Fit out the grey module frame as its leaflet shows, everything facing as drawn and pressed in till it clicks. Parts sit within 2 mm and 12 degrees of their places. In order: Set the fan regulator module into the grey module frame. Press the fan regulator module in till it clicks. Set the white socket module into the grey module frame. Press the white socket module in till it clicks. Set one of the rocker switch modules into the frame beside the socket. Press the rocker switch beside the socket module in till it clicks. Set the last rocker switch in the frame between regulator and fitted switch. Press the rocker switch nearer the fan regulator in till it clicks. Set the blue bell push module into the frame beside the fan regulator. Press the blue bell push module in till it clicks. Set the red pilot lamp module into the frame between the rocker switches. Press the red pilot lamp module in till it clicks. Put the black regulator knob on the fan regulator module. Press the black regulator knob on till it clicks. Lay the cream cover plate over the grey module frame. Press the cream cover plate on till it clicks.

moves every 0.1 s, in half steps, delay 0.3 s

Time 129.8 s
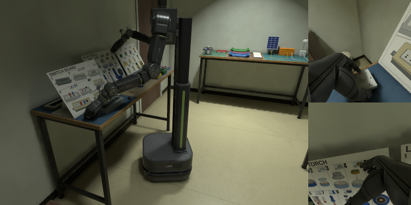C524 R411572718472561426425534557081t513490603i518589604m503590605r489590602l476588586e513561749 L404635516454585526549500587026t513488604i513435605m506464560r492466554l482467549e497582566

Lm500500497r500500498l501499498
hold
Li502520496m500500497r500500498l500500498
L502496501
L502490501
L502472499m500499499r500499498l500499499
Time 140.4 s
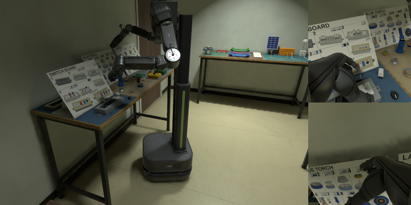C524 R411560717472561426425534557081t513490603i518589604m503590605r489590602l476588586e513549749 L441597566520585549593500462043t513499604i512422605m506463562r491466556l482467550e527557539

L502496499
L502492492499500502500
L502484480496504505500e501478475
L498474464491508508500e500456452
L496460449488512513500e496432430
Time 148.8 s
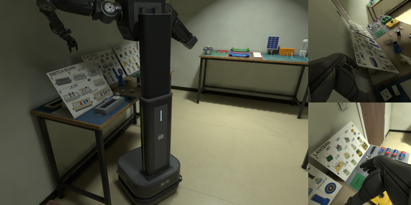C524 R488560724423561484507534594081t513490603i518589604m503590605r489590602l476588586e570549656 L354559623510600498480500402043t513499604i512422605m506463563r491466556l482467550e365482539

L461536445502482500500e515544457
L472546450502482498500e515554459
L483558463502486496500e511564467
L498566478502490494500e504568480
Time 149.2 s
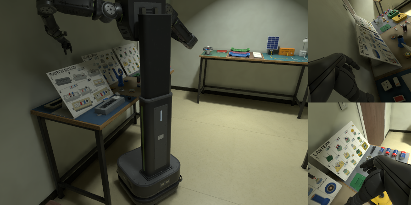C524 R488560724423561484507534594081t513490603i518589604m503590605r489590602l476588586e570549656 L347563614509600500490501400043t513499604i512422605m506463563r491466556l482467550e367486532

L512570497502498494500
L521570514502502494500e495572508
L528564530502508496500e492568521
L532558544500512498500e487556533
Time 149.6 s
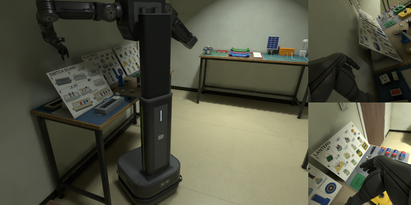C524 R488560724423561484507534594081t513490603i518589604m503590605r489590602l476588586e570549656 L345573610512599503497503400043t513499604i512422605m506463562r491466556l482467550e369497528

L534550549498516500500e482546546
L532540550498518502500e482536548
L528530546496518504500e482524548
L521522540496518506500e483512543
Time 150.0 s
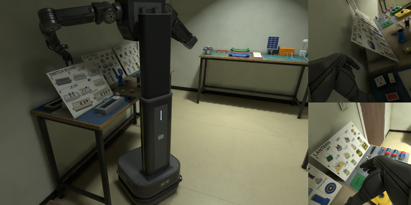C524 R488560724423561484507534594081t513490603i518589604m503590605r489590602l476588586e570549656 L349584616514599502492503400043t513499604i512422605m506463563r491466556l482467550e367508532

L515514533496514506500
L510508523498510506500
L507504511498506504500
hold
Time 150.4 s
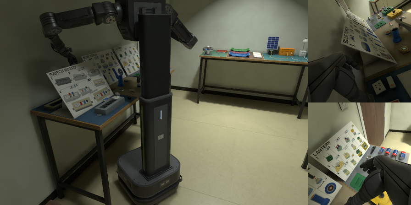C524 R488560724423561484507534594081t513490603i518589604m503590605r489590602l476588586e570549656 L353588623512599499481501402043t513499604i512422605m506463563r491466556l482467550e364511540

hold
hold
L500508504t500504500i500496500
L499522510
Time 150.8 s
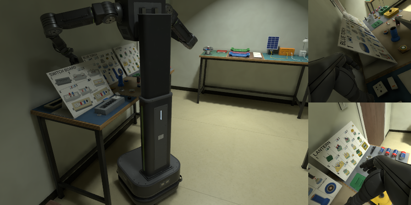C524 R488560724423561484507534594081t513490603i518589604m503590605r489590602l476588586e570549656 L354589625510599498479500402043t513499604i512422605m506463563r491466556l482467550e363512542

L497544516
L496564520
L496586520e498546550
L497604516
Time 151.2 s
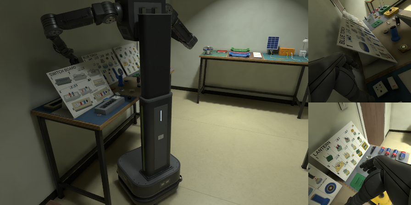C524 R488560724423561484507534594081t513490603i518589604m503590605r489590602l476588586e570549656 L353592626511599497479500402049t513502604i512418605m506463563r491466556l482467550e363514544

L499610514
L501610510
L501596512502500502500
L501580512
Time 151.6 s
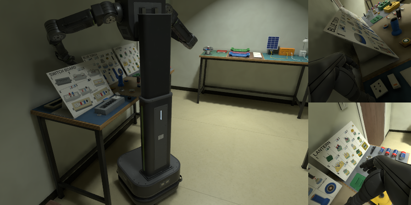C524 R488560724423561484507534594081t513490603i518589604m503590605r489590602l476588586e570549656 L353608630511599497478500402049t513503604i512418605m506463563r491466556l482467550e363523552

L503558510
L503538508
L500520504
hold
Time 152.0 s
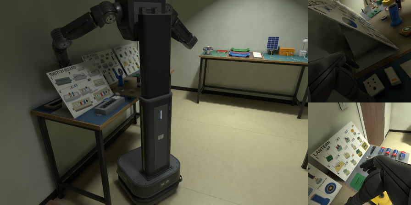C524 R488560724423561484507534594081t513490603i518589604m503590605r489590602l476588586e570549656 L353623632511599498478501402049t513503604i512418605m506463563r491466556l482467550e367533559

hold
L502498500
hold
hold
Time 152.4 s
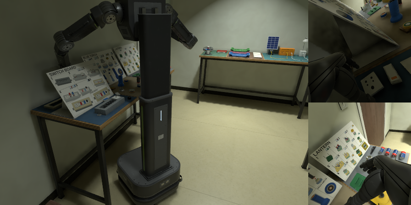C524 R488560724423561484507534594081t513490603i518589604m503590605r489590602l476588586e570549656 L352625632510599498478500402049t513503604i512418605m506463563r491466556l482467550e368536561

L502504498t500495500i500505500
L504512498
L506524498498500500500t499495500i500504500
L506534500t499495500i500504500
L506538498i500504500
L508538497t500496500i500504500
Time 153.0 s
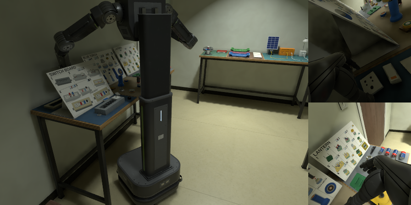C524 R488560724423561484507534594081t513490603i518589604m503590605r489590602l476588586e570549656 L353627633510599498478500402042t513498605i513423605m506463563r491466556l482467550e368536561

L506530498t500497500i500504500
L504520498t500497500i500504500
L502512498t500497500i500504500
Lt500497500i500505500
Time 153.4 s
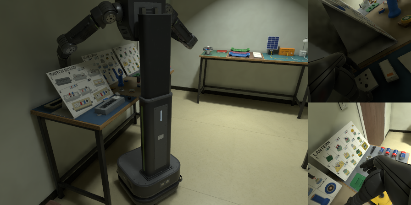C524 R488560724423561484507534594081t513490603i518589604m503590605r489590602l476588586e570549656 L354633632511599497478500402035t512493605i513428605m506463563r491466556l482467550e371541564

Lt501496500i500505500
Lt501496500i500505500
Lt500499500i500502500
Lt500492499i501508499m500500499r500500499l500500499
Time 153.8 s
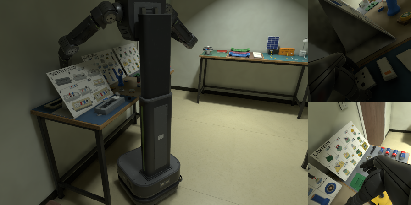C524 R488560724423561484507534594081t513490603i518589604m503590605r489590602l476588586e570549656 L354635632510599497478500402029t512490605i513433606m506463563r491466556l482467550e372542565

Lt501485498i502516497m500500497r500500497l501500498
Lt501480497i502520496
Lm500500497l501500498
Lt501479496i502520495m500500497r500500498l501500498
Lr500500498
Lm500500497r500500498l500500498
hold
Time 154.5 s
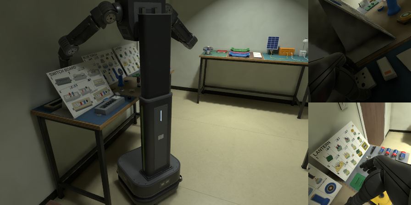C524 R488560724423561484507534594081t513490603i518589604m503590605r489590602l476588586e570549656 L354635632510599497478500402026t512488605i513435605m506463559r491466553l482467548e372542565

Lt502479496m500500498r500500498l500500498
L500498500m500500498r500500498
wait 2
Lm500499498r500499499l500499499
hold
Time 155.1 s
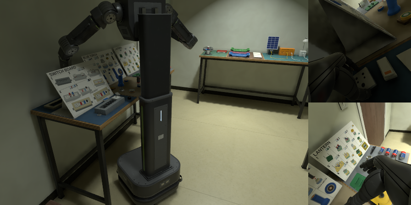C524 R488560724423561484507534594081t513490603i518589604m503590605r489590602l476588586e570549656 L354635633510599497478500402026t512488605i513436605m506463554r492466549l482467544e372543565

hold
L502490498
L502480496r500499499l500499499e487480491
L499458492
L497436488
L495406482
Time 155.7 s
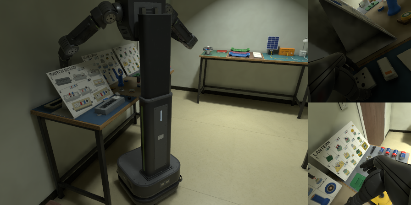C524 R488560724423561484507534594081t513490603i518589604m503590605r489590602l476588586e570549656 L354634633510599497479500402027t512488605i513436605m506462552r492465548l482466543e371541565

L494382480
L494366480
L496358480
L497354482e483412443
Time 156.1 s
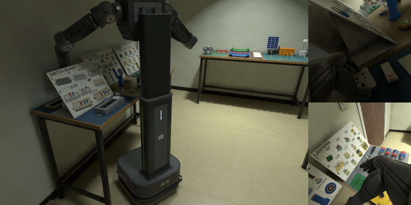C524 R488560724423561484507534594081t513490603i518589604m503590605r489590602l476588586e570549656 L353623631510599497479499402027t512488605i513436605m506462552r492465547l482465543e366531557

L497354484e490416447
L497354484
L497354484
L501356482500502498500
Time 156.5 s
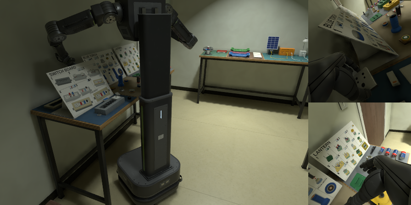C524 R488560724423561484507534594081t513490603i518589604m503590605r489590602l476588586e570549656 L352600628509600497479500402027t512488605i513436605m506462552r492465547l482465543e363516547

L506364475500504500500
L519380458500508498500
L531398439500512498500
L548420418500516498500
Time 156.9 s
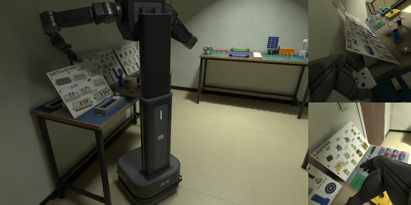C524 R488560724423561484507534594081t513490603i518589604m503590605r489590602l476588586e570549656 L351579626509600498479500402027t512488605i513436605m506462552r492465547l482465543e363508540

L562438401500522500500
L573456388500526498500
L579470383498530498500
L581484381498534498500e572456422
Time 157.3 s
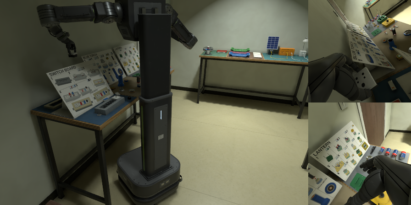C524 R488560724423561484507534594081t513490603i518589604m503590605r489590602l476588586e570549656 L357560615509600497472500404027t512488605i513436605m506462552r492465547l482465543e370498525

L583496381498538498500
L583506381500540498500
L585512381500542498500
L585518383500542498500
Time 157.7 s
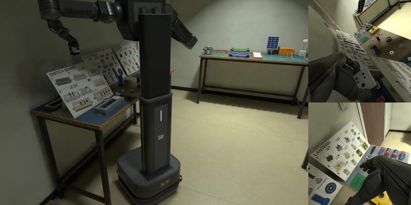C524 R488560724423561484507534594081t513490603i518589604m503590605r489590602l476588586e570549656 L368556598508600496459499409027t512488605i513436605m506462552r492465547l482465543e379491515

L583522387498542498500
L576532398498544498500
L569544412498546498500
L561562429498550498500
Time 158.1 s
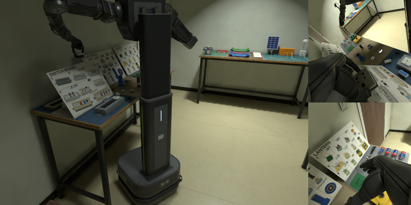C524 R488560724423561484507534594081t513490603i518589604m503590605r489590602l476588586e570549656 L383558577507600494437499422027t512488605i513436605m506462552r492465547l482465543e395483503

L554576442498550498500
L548584452498552500500
L547588456500552500500
L547590458500552500500e446532528
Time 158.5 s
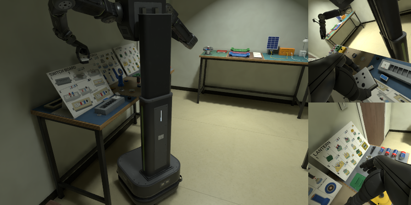C524 R489560724423561484507534594081t513490603i518589604m503590605r489590602l476588586e570549656 L394566562505600492419499441027t512488605i513436605m506462552r492465547l482465543e398481501

L547590458500550500500
L547590458498550500500
L547588460498550500500
L547588460500550500500
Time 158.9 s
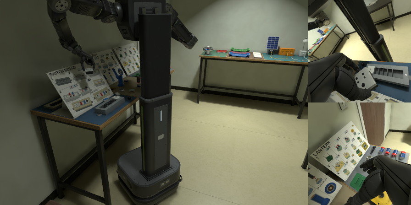C524 R488560724423561484507534594081t513490603i518589604m503590605r489590602l476588586e570549656 L402581555503600491406500467027t512488605i513436605m506462552r492465547l482465543e390485506

L545588460500550500500
L545590460500550500500
L545588460500550502500
L545586462500548502500
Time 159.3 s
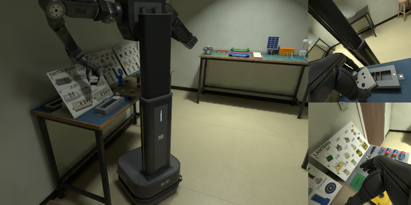C524 R488560724423561484507534594081t513490603i518589604m503590605r489590602l476588586e570549656 L409596548500599490400499495027t512488605i513436605m506462552r492465547l482465543e379494515

L543582464500544500500
L536572471500536500500e480578552
L526558478500528500500
L517540487
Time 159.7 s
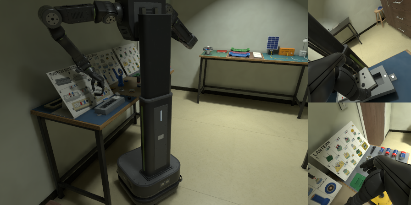C524 R488560724423561484507534594081t513490603i518589604m503590605r489590602l476588586e570549656 L417612542497599490403499524027t512488605i513436605m506462552r492465547l482465543e370508526

L509524491500508500500
hold
hold
hold
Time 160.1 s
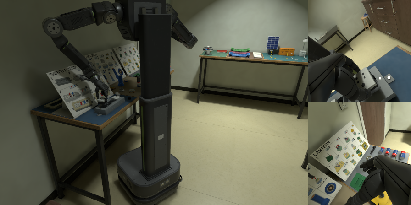C524 R488560724423561484507534594081t513490603i518589604m503590605r489590602l476588586e570549656 L421621539495599491407499538027t512488605i513436605m506462552r492465547l482465543e369516531

hold
L502502502
L502506502
L502514502
L502520502
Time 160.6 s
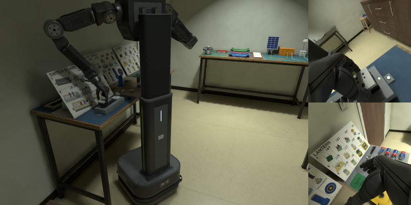C524 R488560724423561484507534594081t513490603i518589604m503590605r489590602l476588586e570549656 L421622538495599491408499539027t512488605i513436605m506462552r492465547l482465543e369517532

L502522502
L502520500
L502516498
L502512498
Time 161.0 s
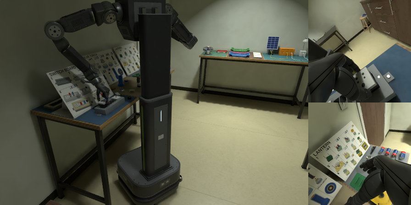C524 R488560724423561484507534594081t513490603i518589604m503590605r489590602l476588586e570549656 L421625539495599491408499539027t512488605i513436605m506462552r492465547l482465543e369519533

hold
L500502500
hold
hold
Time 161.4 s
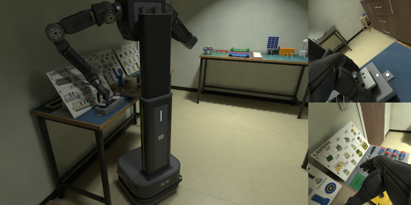C524 R488560724423561484507534594081t513490603i518589604m503590605r489590602l476588586e570549656 L421627539495599491408499539027t512488605i513436605m506462552r492465547l482465543e369522535

hold
L502508498t501484497i502515497
L502516498t500495500i500505500
L502516498t500501500i500499500
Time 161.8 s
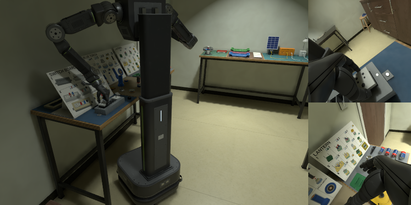C524 R488560724423561484507534594081t513490603i518589604m503590605r489590602l476588586e570549656 L421627539495599491408499539027t512488605i513436605m506462552r492465547l482465543e369522535

Lt500501500i500499500
Lt500501500i500499500
L500500500t500502500i500498500
Lt500505500i500494500m500500502r500500501l500500501
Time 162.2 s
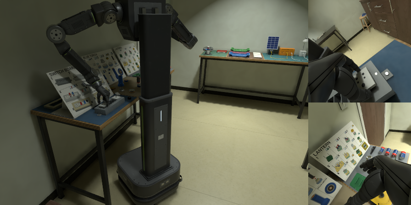C524 R488560724423561484507534594081t513490603i518589604m503590605r489590602l476588586e570549656 L421630539495599491408499539030t512490605i513433605m506462552r492465547l482465543e369524536

L500496500t500506500i500493500m500501505r500502503
L500490500t500503500r500501505l500501503
L498482500m500500505l501502505
L486476505m500500505r500500502
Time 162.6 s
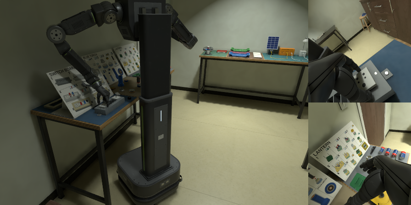C524 R488560724423561484507534594081t513490603i518589604m503590605r489590602l476588586e570549656 L421630539495599491408499539037t512495605i513428606m506462554r492465549l482465543e369524536

L473476510r500500502l500500503
L459482515m500501503l500500501
L455492518r500500502l500500502
L465504515
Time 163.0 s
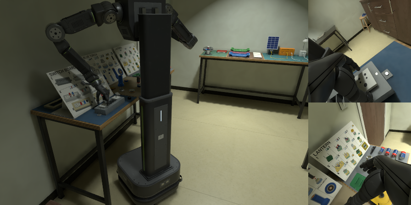C524 R488560724423561484507534594081t513490603i518589604m503590605r489590602l476588586e570549656 L419626540495599491408499539038t512496605i513426605m506463561r492466553l482467548e369520534

L479514510r500500502
L492522505
L496526500
L498526500
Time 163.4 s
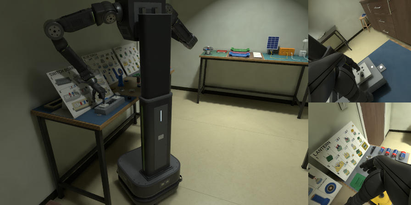C524 R488560724423561484507534594081t513490603i518589604m503590605r489590602l476588586e570549656 L413626542496599491408499539038t512496605i513426605m506464562r492466555l482467550e368518534

L498524500
L498524500
hold
hold
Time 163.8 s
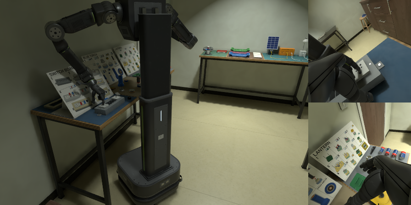C524 R489560724423561484507534594081t513490603i518589604m503590605r489590602l476588586e570549656 L413628543497599490408501539038t512496605i513426605m506464562r492466556l482467550e368520536

Li498498501
hold
hold
L496508498t500505500i497492500
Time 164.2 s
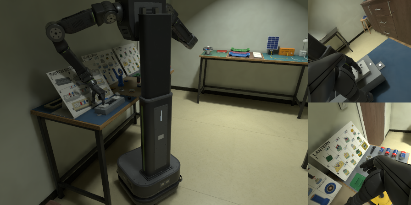C524 R489560724423561484507534594081t513490603i518589604m503590605r489590602l476588586e570549656 L413628543499599489408503539037t512496605i514427605m506464562r492466556l482467550e368521536

L496494498t500508500i497488500
L496484498505498508500i497487499
L498470500502496506500i498488498
L494450506500490504500i501499500
L489432515498482502500i502504501
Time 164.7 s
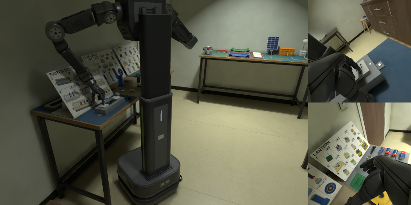C524 R488560724423561484507534594081t513490603i518589604m503590605r489590602l476588586e570549656 L412628543497599490408502539047t512501605i512419606m506464562r492466556l482467550e368520535

L480418524496470500500i501504501
L472408530496462498500
L469402535496456496500i500501500
L467400537496452496500
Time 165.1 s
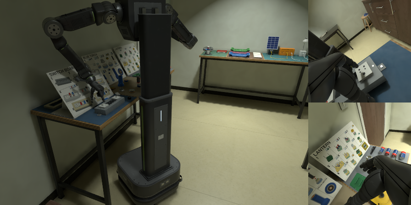C524 R488560724423561484507534594081t513490603i518589604m503590605r489590602l476588586e570549656 L411621544496599490406500535051t512504605i512416605m506464562r492466556l482467550e369514531

L467400539494450496500
L465402539494450496500e542442448
L465402541494450496500
L465402541496450496500
